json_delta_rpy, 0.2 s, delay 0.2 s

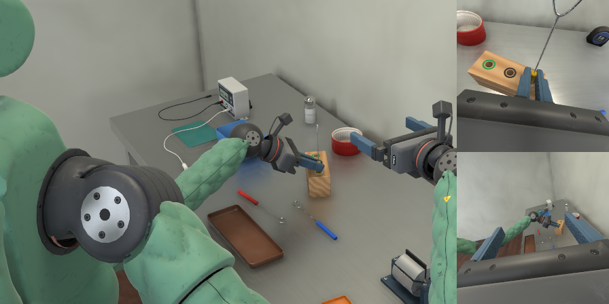R 537 -511 420, 66 74 -7, 74 -67 -4, 110. L 927 -258 83, 47 -72 -51, -84 -55 1, 9. Camera -671 -771 1090, 79 37 -49, 39 -92 -8

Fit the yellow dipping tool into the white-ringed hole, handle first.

{"left": {"position": {"x": 0.4, "y": -0.9, "z": -0.5}, "rotation": {"roll": -0.2, "pitch": -0.4, "yaw": 0.0}, "grip": 0.25}}
